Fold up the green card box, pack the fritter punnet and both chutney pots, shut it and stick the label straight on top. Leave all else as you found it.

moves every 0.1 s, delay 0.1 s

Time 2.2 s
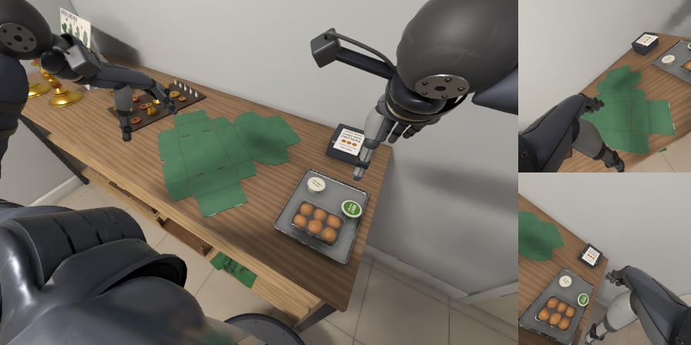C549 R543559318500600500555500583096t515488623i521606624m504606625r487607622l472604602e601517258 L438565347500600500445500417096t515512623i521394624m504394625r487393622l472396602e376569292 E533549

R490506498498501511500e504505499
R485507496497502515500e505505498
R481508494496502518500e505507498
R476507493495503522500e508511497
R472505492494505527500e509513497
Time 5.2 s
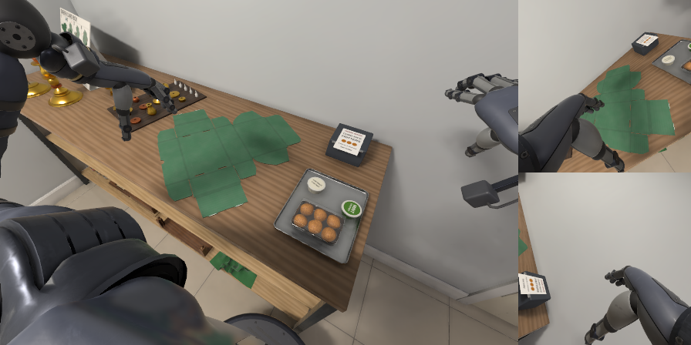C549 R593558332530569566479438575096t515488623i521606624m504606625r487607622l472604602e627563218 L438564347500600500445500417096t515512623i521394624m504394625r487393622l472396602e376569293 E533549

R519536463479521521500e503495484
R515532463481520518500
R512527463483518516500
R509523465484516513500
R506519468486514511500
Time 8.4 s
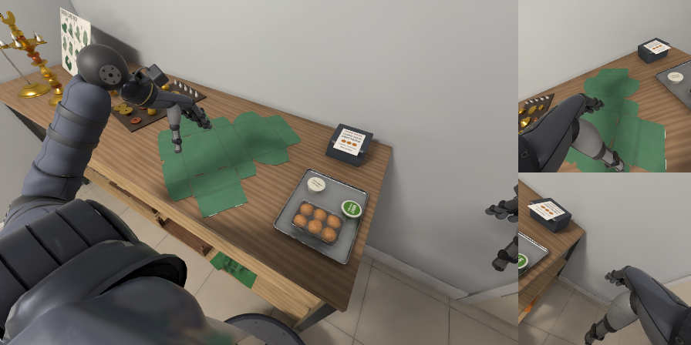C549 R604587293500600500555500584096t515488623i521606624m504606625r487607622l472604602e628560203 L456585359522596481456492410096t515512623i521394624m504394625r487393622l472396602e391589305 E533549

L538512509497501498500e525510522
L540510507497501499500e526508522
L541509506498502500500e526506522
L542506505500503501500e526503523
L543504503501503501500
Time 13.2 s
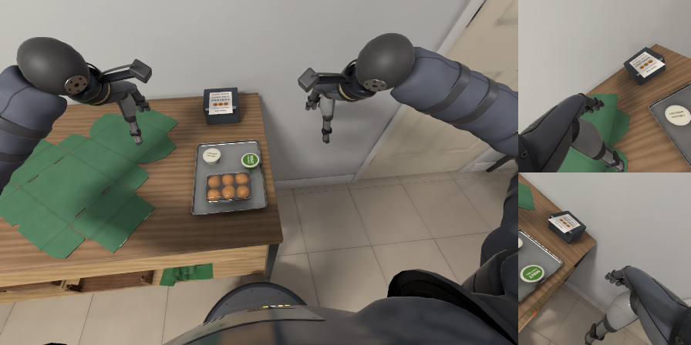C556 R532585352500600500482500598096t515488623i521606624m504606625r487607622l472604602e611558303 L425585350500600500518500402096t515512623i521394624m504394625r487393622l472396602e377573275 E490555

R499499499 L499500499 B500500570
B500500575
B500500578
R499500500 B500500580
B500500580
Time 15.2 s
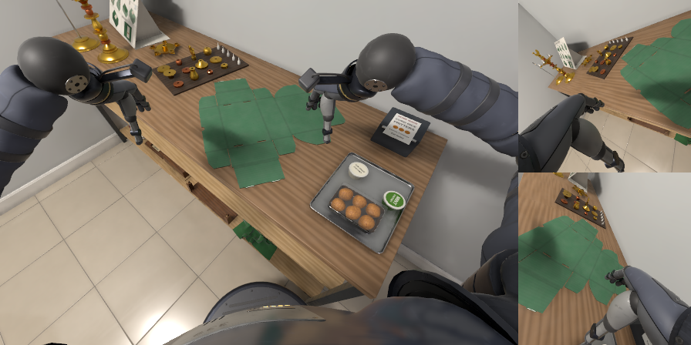C556 R532585352500600500482500598096t515488623i521606624m504606625r487607622l472604602e611558303 L425585350500600500518500402096t515512623i521394624m504394625r487393622l472396602e377573275 E490555

B500500508
B500500509
B500500510
B500500511
B500500512
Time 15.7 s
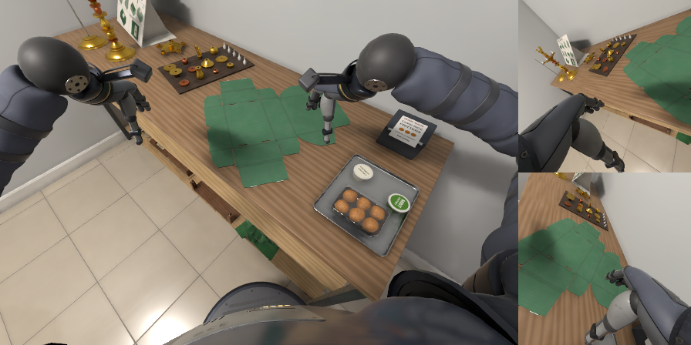C556 R533585352500600500482500598096t515488623i521606624m504606625r487607622l472604602e612558303 L425585350500600500518500402096t515512623i521394624m504394625r487393622l472396602e377573275 E490555

B500500513
B500500514
B500500515
B500500516
B500500517
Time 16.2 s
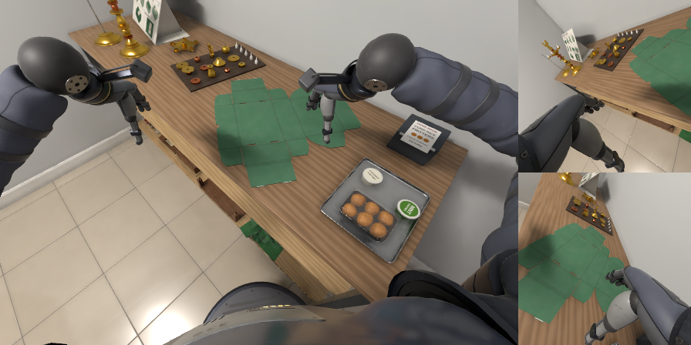C556 R533585352500600500482500598096t515488623i521606624m504606625r487607622l472604602e612558303 L425585350500600500518500402096t515512623i521394624m504394625r487393622l472396602e377573275 E490555

B500500517
B500500517
B500500518
B500500518
B500500518
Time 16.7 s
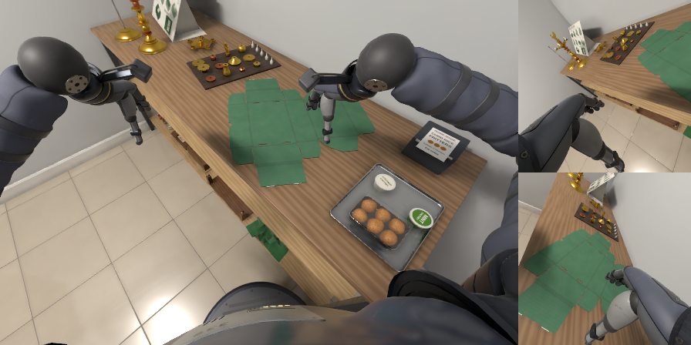C556 R533585352500600500482500598096t515488623i521606624m504606625r487607622l472604602e612558303 L425585350500600500518500402096t515512623i521394624m504394625r487393622l472396602e377573275 E490555

B500500517
B500500517
B500500517
B500500517
B500500516
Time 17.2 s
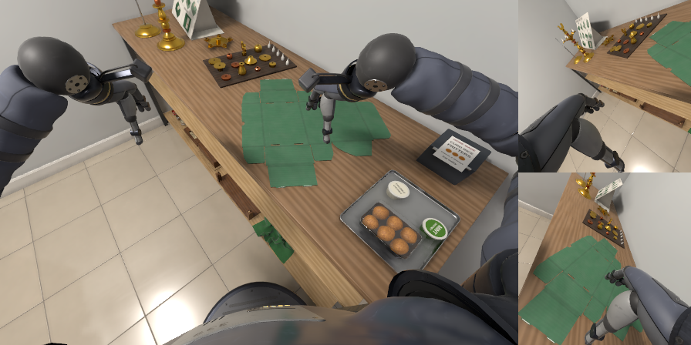C556 R533585352500600500482500598096t515488623i521606624m504606625r487607622l472604602e612558303 L425585350500600500518500402096t515512623i521394624m504394625r487393622l472396602e377573275 E490555

B500500514
B500500513
B500500513
B500500512
B500500511
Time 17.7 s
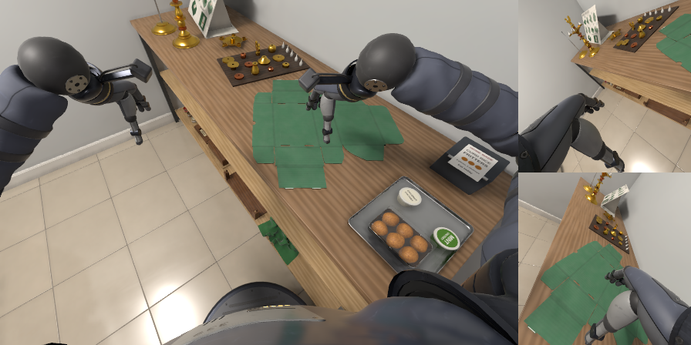C556 R533585352500600500482500598096t515488623i521606624m504606625r487607622l472604602e611558303 L425585350500600500518500402096t515512623i521394624m504394625r487393622l472396602e377573275 E490555

B500500509
B500500508
B500500506
B500500505
hold
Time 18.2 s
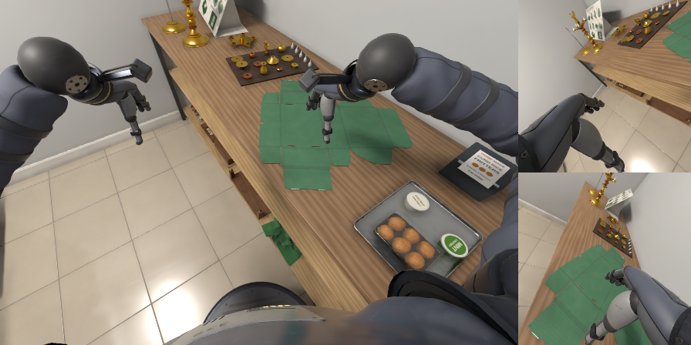C556 R533585352500600500482500598096t515488623i521606624m504606625r487607622l472604602e612558303 L425585350500600500518500402096t515512623i521394624m504394625r487393622l472396602e377573275 E490555

B500500502
hold
hold
hold
hold
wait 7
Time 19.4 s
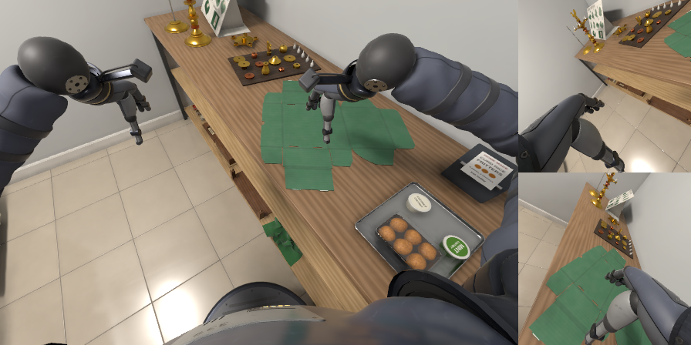C556 R533585352500600500482500598096t515488623i521606624m504606625r487607622l472604602e612558303 L425585350500600500518500402096t515512623i521394624m504394625r487393622l472396602e377573275 E490555

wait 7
B496500500
B483500500
B467500500
B456500501
B452500501
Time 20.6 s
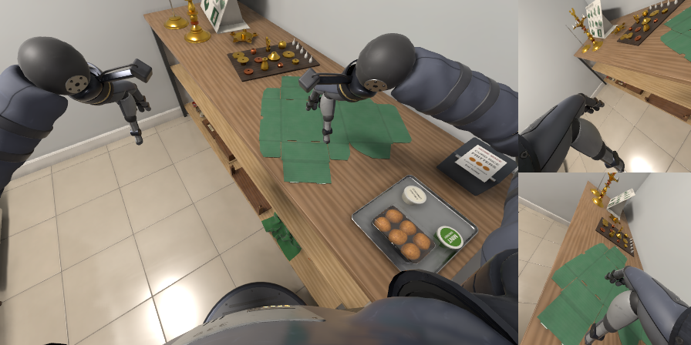C556 R533586351500600499482501598096t515488623i521606624m504606625r487607622l472604602e611558304 L425586350500600500518499402096t515512623i521394624m504394625r487393622l472396602e377572276 E490555

B455500501
B467500500
B484500500
B497500506
B501500519
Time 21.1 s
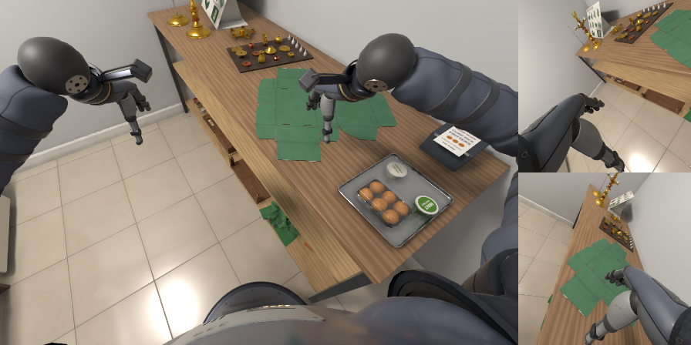C555 R532585352500600501482499598096t515488623i521606624m504606625r487607622l472604602e611558304 L425585351500600501518501402096t515512623i521394624m504394625r487393622l472396602e377573276 E490555

B501500536
R498499498 L498499497 B500500550
R497498498 B500500561
L498500499 B500500567
B500500570
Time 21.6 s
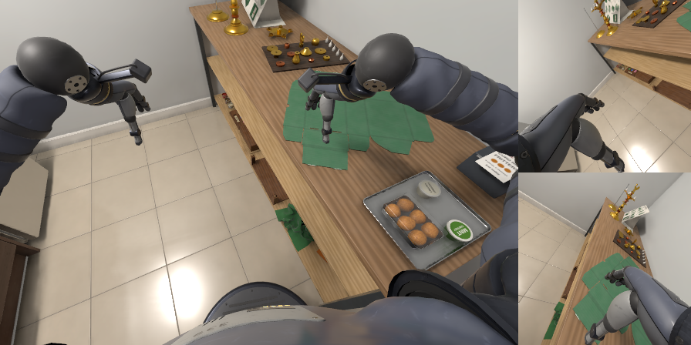C556 R532585352500600500482500598096t515488623i521606624m504606625r487607622l472604602e613558301 L425585350500600500518500402096t515512623i521394624m504394625r487393622l472396602e378573279 E490555

B500500569
B500500564
B500500555
B500500542
B500500528
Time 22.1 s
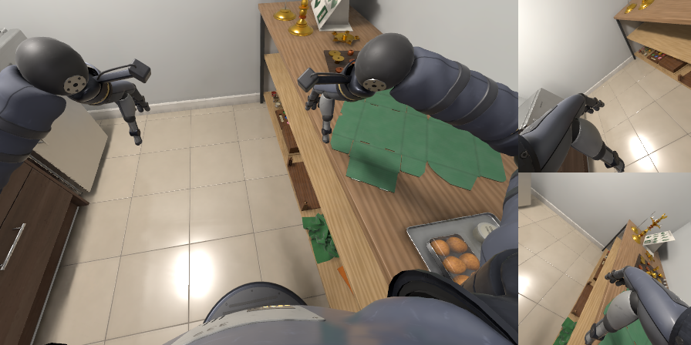C556 R532585352500600500482500598096t515488623i521606624m504606625r487607622l472604602e613558302 L424585350501600500518500402096t515512623i521394624m504394625r487393622l472396602e378573277 E490555

R502500500 L502500501 B500500512
R503500499 L503500501 B503500502
B509500499
B517500499
L499501502 B525500500
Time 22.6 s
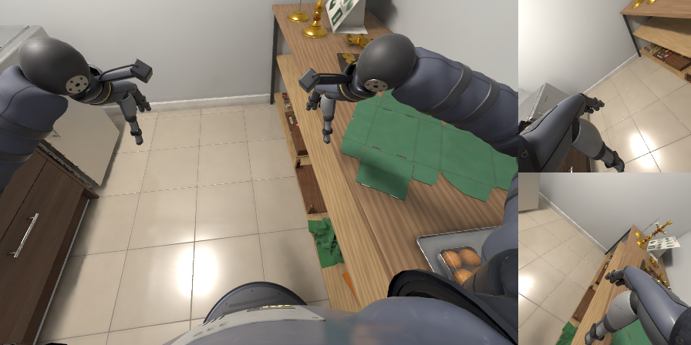C555 R533585352500600501482500598096t515488623i521606624m504606625r487607622l472604602e611558303 L425585351500600501518501402096t515512623i521394624m504394625r487393622l472396602e377573275 E490555

B532500500
B539500501
B545500501
B551500501
B555500500
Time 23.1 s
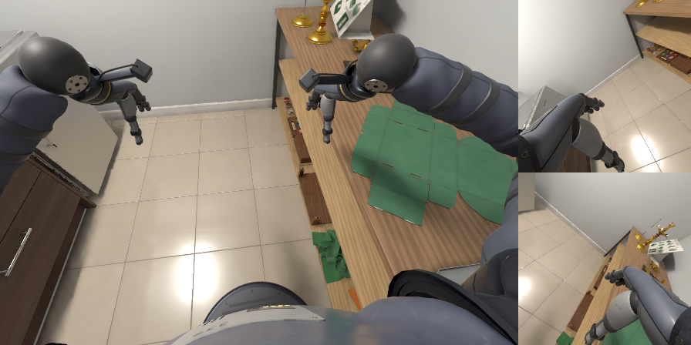C556 R533585352500600500482500598096t515488623i521606624m504606625r487607622l472604602e612558301 L425585351500600500518500402096t515512623i521394624m504394625r487393622l472396602e377573273 E490555

B560500500
B564500501
B567500501
B570500501
B572500501
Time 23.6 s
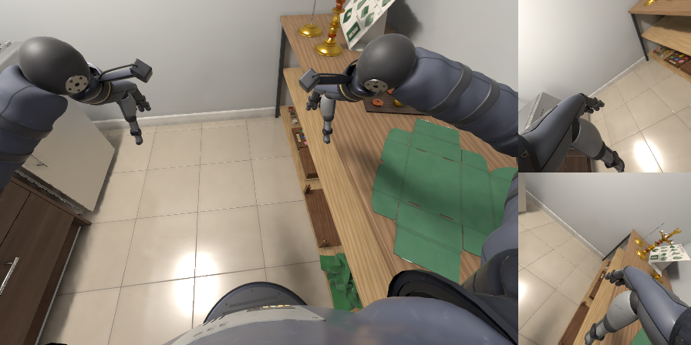C556 R533585352500600500482500598096t515488623i521606624m504606625r487607622l472604602e612558300 L425585350500600500518500402096t515512623i521394624m504394625r487393622l472396602e378573272 E490555

B572500501
B572500501
B571500501
B570500501
B567500501
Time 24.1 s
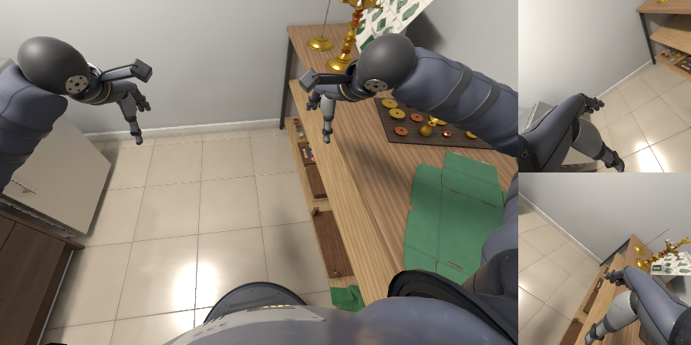C556 R533585352500600500482500598096t515488623i521606624m504606625r487607622l472604602e612558299 L425585350500600500518500402096t515512623i521394624m504394625r487393622l472396602e378573272 E490555

B564500501
B560500501
B556500501
B551500501
B546500501
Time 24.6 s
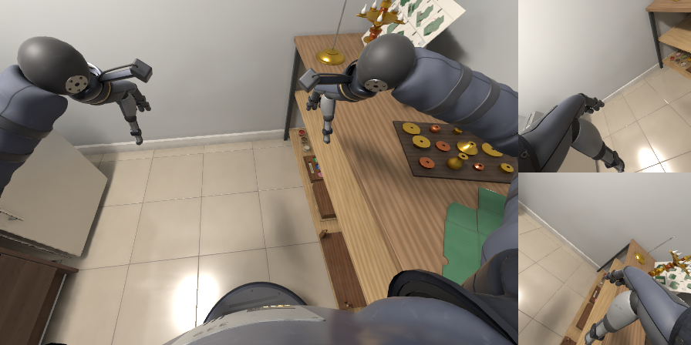C556 R533585352500600500482500598096t515488623i521606624m504606625r487607622l472604602e612558300 L425585350500600500518500402096t515512623i521394624m504394625r487393622l472396602e377573272 E490555

B539500501
B532500500
B525500500
B518500500
B511500500
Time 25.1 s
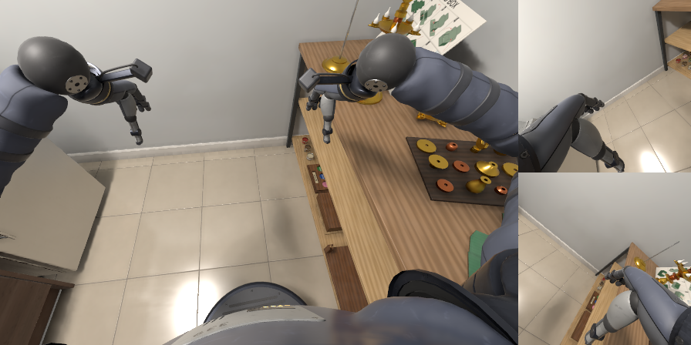C556 R533585352500600500482500598096t515488623i521606624m504606625r487607622l472604602e612558302 L425585350500600500518500402096t515512623i521394624m504394625r487393622l472396602e377573274 E490555

hold
B500500495
B499500489
B500500482
B500500475
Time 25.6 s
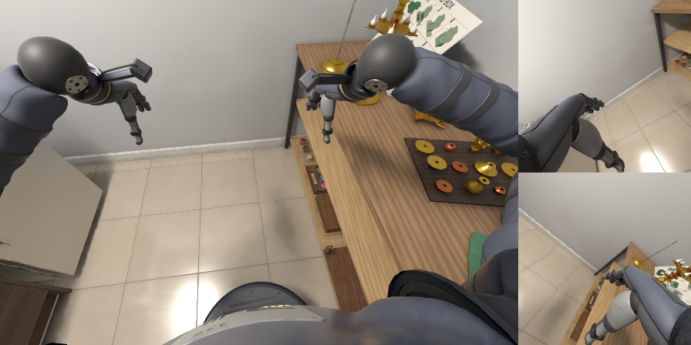C556 R533585352500600500482500598096t515488623i521606624m504606625r487607622l472604602e611558304 L425585351500600500518500402096t515512623i521394624m504394625r487393622l472396602e377573275 E490555

B500500468
L501500500 B500500462
B500500457
R501500500 B500500452
R501500500 L501500501 B500500446
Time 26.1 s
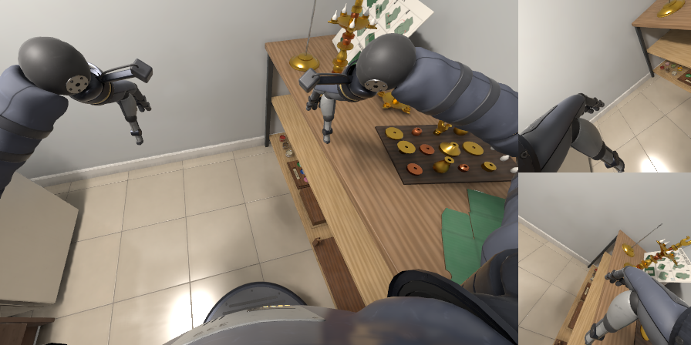C556 R533585352500600500482500598096t515488623i521606624m504606625r487607622l472604602e610558305 L425585351500600500518500402096t515512623i521394624m504394625r487393622l472396602e376573273 E490555

B500500441
B500500436
B500500432
B500500428
R501500500 B500500424
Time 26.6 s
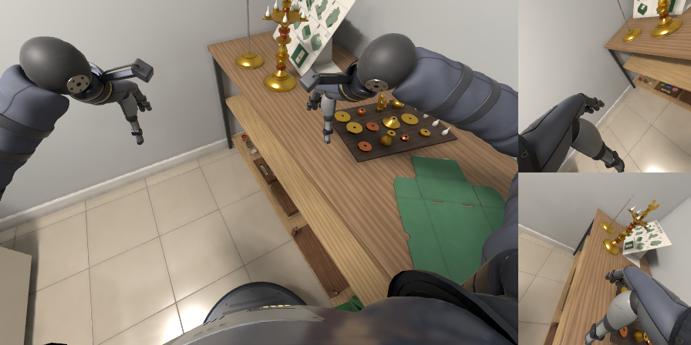C556 R533585352500600500482500598096t515488623i521606624m504606625r487607622l472604602e610558306 L425585351500600500518500402096t515512623i521394624m504394625r487393622l472396602e376573272 E490555

B500500421
L501499500 B500500419
B500500418
B500500416
B500500415
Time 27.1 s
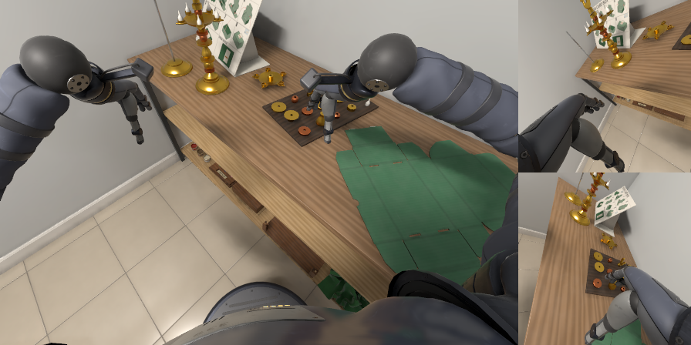C556 R533585352500600500482500598096t515488623i521606624m504606625r487607622l472604602e609558306 L425585351500600500518500402096t515512623i521394624m504394625r487393622l472396602e376573272 E490555

B500500414
B500500415
B500500415
B500500417
B500500419
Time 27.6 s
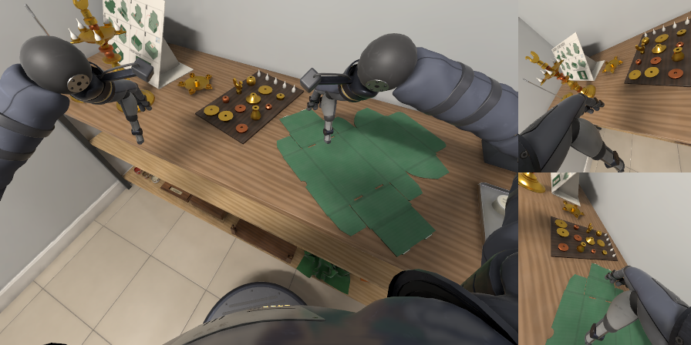C556 R533585352500600500482500598096t515488623i521606624m504606625r487607622l472604602e609558306 L425585351500600500518500402096t515512623i521394624m504394625r487393622l472396602e376573272 E490555

B500500421
B500500424
B500500427
B500500431
L499500499 B500500436
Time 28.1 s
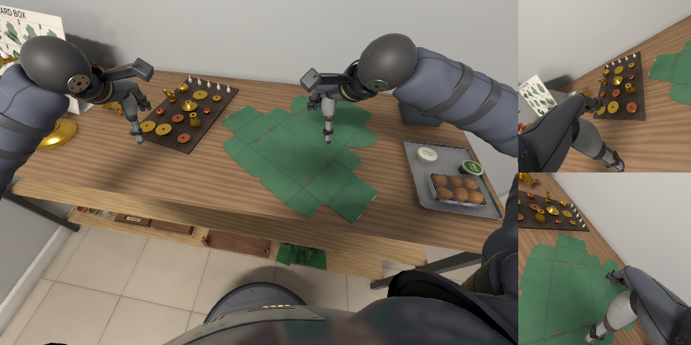C556 R533585352500600500482500598096t515488623i521606624m504606625r487607622l472604602e610558306 L425585351500600500518500402096t515512623i521394624m504394625r487393622l472396602e376573273 E490555

B500500441
B500500446
B500500450
R499500499 B500500456
B500500462
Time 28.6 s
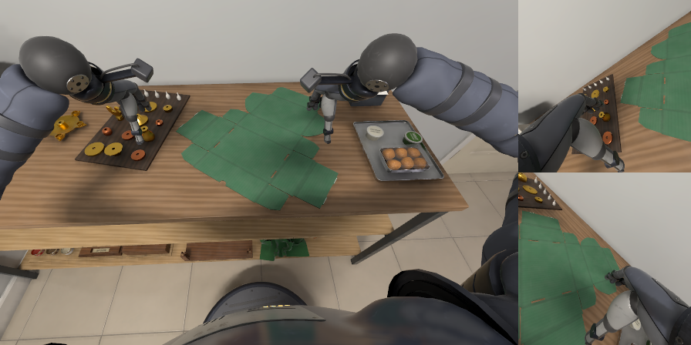C556 R533585352500600500482500598096t515488623i521606624m504606625r487607622l472604602e611558305 L425585351500600500518500402096t515512623i521394624m504394625r487393622l472396602e376573274 E490555

R499500500 B500500469
L499500499 B500500476
B500500482
R499499500 L498500499 B500500488
hold
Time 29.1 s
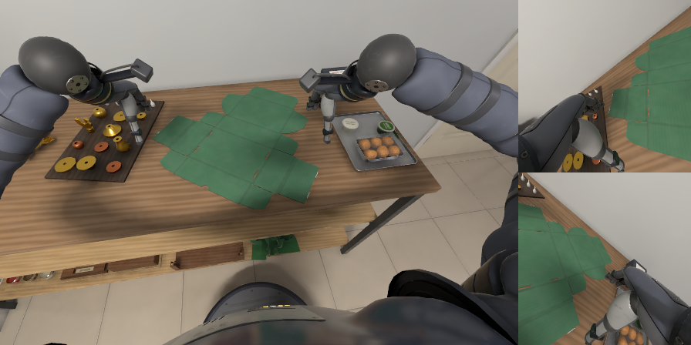C556 R533585352500600500482500598096t515488623i521606624m504606625r487607622l472604602e611558304 L425585350500600500518500402096t515512623i521394624m504394625r487393622l472396602e377573275 E490555

hold
R499500500
hold
hold
hold
R496508496498508500500 L501508517498508500500
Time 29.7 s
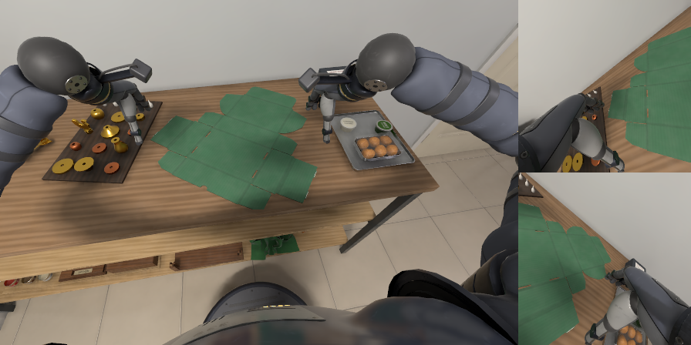C556 R533585352500600500482500598096t515488623i521606624m504606625r487607622l472604602e611558303 L425585350500600500518500402096t515512623i521394624m504394625r487393622l472396602e377573275 E490555

R492516493497515501500 L501517534496515501500
R489521493496518501500 L502521542496518501500
R490521493495518500500 L502520542497519500500
R490520492495518500500 L502520541496519500500
R490519491496518501500 L502519540496519501500
